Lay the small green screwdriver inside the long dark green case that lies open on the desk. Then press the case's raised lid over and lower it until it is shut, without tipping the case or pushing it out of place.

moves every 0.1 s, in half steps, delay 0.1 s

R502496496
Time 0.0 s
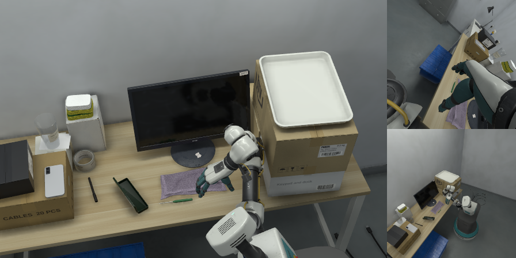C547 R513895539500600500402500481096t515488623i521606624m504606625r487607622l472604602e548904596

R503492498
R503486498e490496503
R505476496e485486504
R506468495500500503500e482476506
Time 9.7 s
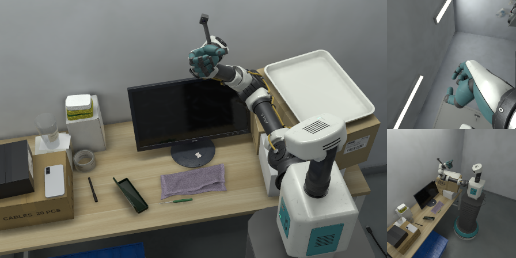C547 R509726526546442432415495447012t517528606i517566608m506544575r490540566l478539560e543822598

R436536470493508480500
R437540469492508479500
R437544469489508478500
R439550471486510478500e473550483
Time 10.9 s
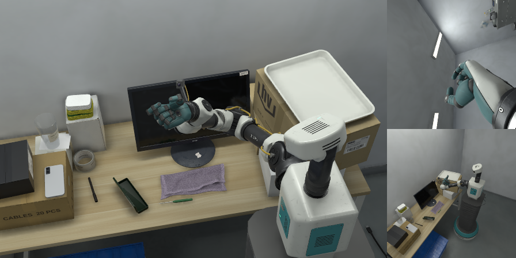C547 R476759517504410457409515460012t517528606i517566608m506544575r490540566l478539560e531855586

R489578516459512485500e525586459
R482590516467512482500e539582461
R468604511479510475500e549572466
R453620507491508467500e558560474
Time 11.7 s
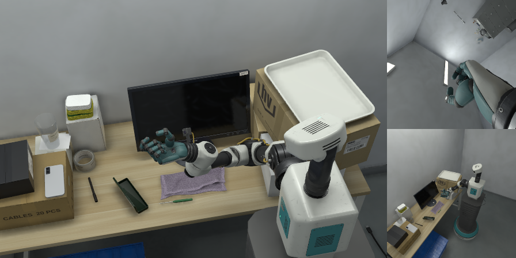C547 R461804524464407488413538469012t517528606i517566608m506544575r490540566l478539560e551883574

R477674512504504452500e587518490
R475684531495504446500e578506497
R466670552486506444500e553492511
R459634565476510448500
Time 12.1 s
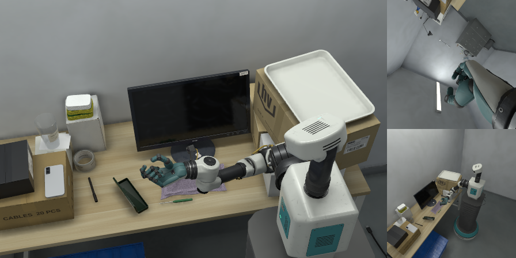C547 R454843528434425488430566472012t517528606i517566608m506544575r490540566l478539560e568888571

R457606569473512453500
R458594568472512456500
R464590566473514457500
R470590564475514456500
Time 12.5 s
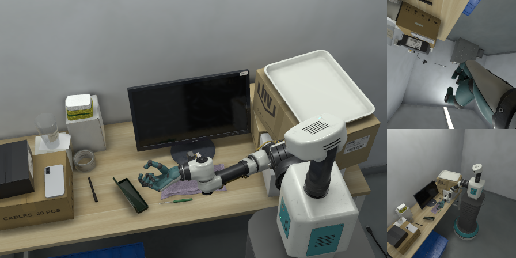C547 R445869543413452504454580462012t517528606i517566608m506544575r490540566l478539560e570885576

R480590560475514456500
R488592558475516456500
R496590555476516458500
R502588550476514458500
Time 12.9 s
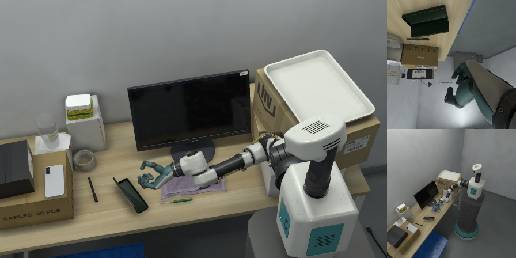C547 R440890557404482520475584451012t517528606i517566608m506544575r490540566l478539560e567880580

R510584547476514458500
R517580543476514458500
R523576538476514458500
R528568531477514459500
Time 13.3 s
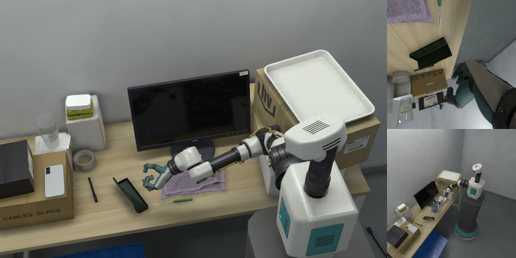C547 R443912569407519531496578438012t517528606i517566608m506544575r490540566l478539560e564874585

R532562526479512461500
R534554522478512464500
R537548520478512464500
R540542513477512465500
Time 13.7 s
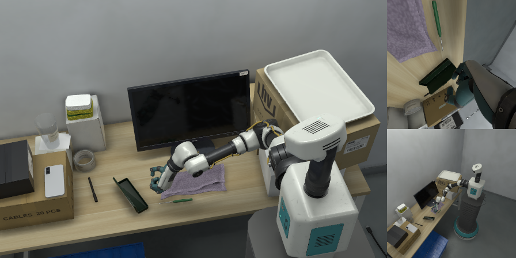C547 R449925575417545533508568427012t517528606i517566608m506544575r490540566l478539560e562870587

R539534509478510467500
R540528503477510469500
R537520500479508471500
R537516500479508471500
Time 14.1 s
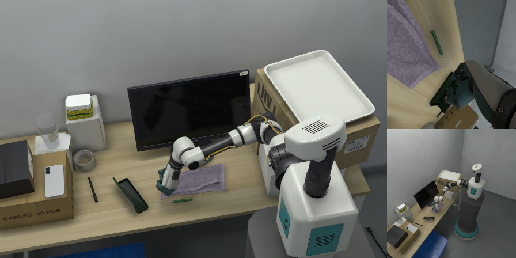C547 R457934577433568530516553417012t517528606i517566608m506544575r490540566l478539560e559865590

R535510497478508474500
R532506493479508475500
R530502490480506480500
R527496490481506481500
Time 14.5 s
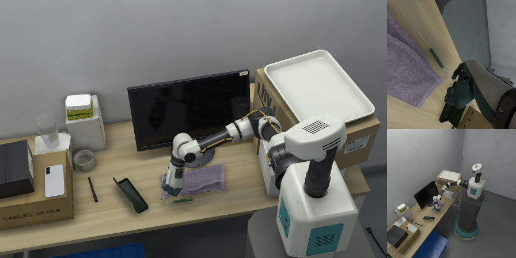C547 R465937576449583521520536409012t517528606i517566608m506544575r490540566l478539560e557861592

R527494490481506481500
R524492489483506483500
R520490490484504485500
R516488488485504486500
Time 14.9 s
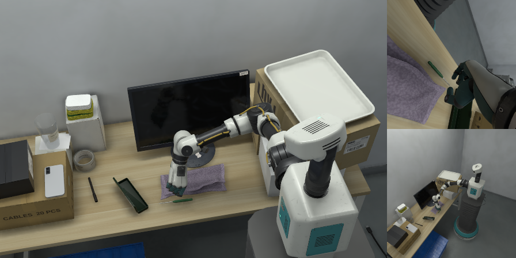C547 R471937574461591512519521404012t517528606i517566608m506544575r490540566l478539560e556857594

R514488489486504488500
R513488490488504491500
R512488489490502493500
R510488490490502493500
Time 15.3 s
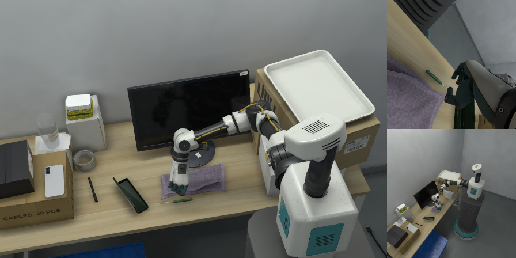C547 R475936572469595503518509402012t517528606i517566608m506544575r490540566l478539560e555854595

R508488491491502494500
R505488494494502495500
R504492495495502496500
R504494495
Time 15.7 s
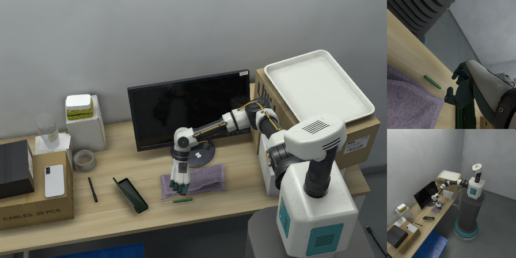C547 R476934570473596497517502401012t517528606i517566608m506544575r490540566l478539560e554853596

R503494498499500498500
R503496498499500498500
hold
hold
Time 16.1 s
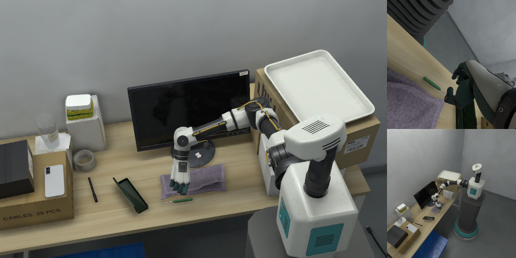C547 R477933570474597496516500401012t517528606i517566608m506544575r490540566l478539560e554852596

hold
R500496497
hold
R499492496
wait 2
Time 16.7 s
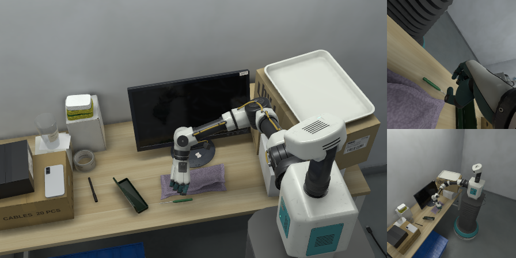C547 R477933570474597495516500401012t517528606i517566608m506544575r490540566l478539560e554852596

hold
R503504498
R503514498
R503532498
R503546498
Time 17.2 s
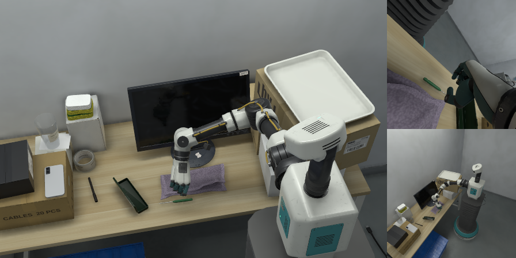C547 R477934569475597496516500401012t517528606i517566608m506544575r490540566l478539560e554854595

R503558498
R502560496
R502556496
R502546496
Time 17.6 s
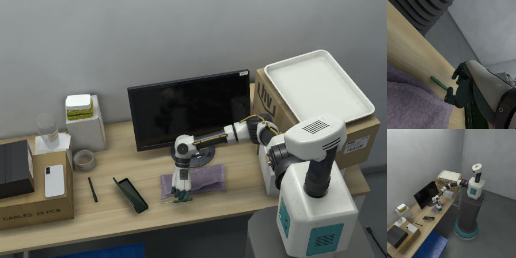C547 R478946569475597495516499401012t517528606i517566608m506544575r490540566l478539560e555868588

R502532499
R502522499
R502514499
R500508497
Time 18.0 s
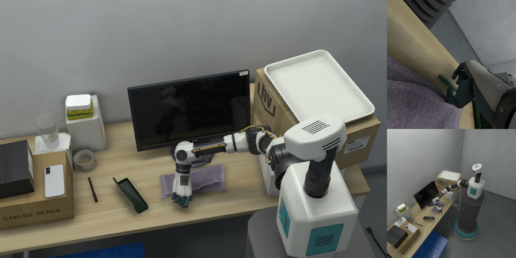C547 R478954569475597495516500401012t517528606i517566608m506544575r490540566l478539560e554875583

hold
hold
Rt501505500i501495500
hold
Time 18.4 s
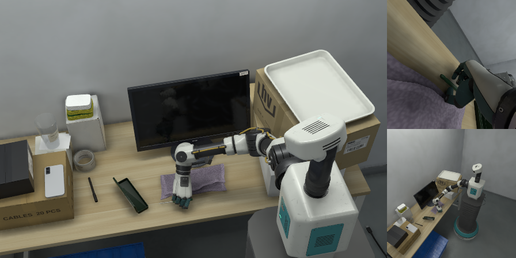C547 R478956569474597495516500401012t517528606i517566607m506544575r490540566l478539560e554876582

hold
Rt500502500i500496500
Rt500501500i500496500
Rt500502500i500496501
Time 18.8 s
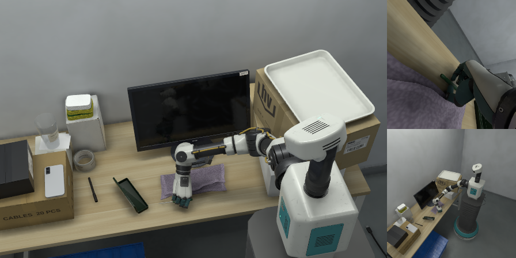C547 R478956569474597495516500401004t518533606i518560607m506543575r490540566l478539560e554876582

Rt500503500i500496501
Rt500503500i501496500
R500500500t500503500i501495500
Rt500500499i500499499m500500499
